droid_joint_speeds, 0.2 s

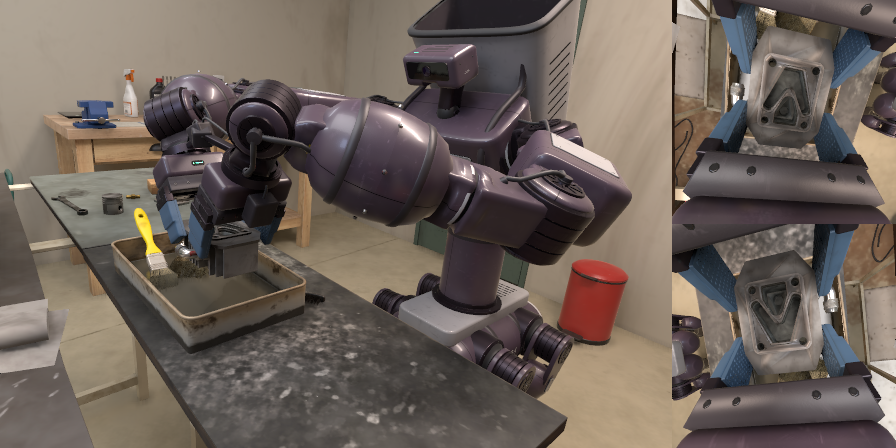R joints 124 41 -78 63 -61 66 -47, 844 51 112, -2 57 -82, 100 2 -1, 82. L joints 107 52 -46 72 95 -90 -46, 843 122 121, 1 -43 -90, -100 -1 0, 82. Torso joints 90. Camera 1103 620 326, -63 -71 -31, -76 64 7

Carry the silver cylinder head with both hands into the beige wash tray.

[-0.03, 0.01, 0.00, 0.03, -0.02, -0.03, 0.00, 0.24, -0.04, 0.00, 0.00, 0.03, -0.01, 0.03, 0.00, 0.24, 0.000]
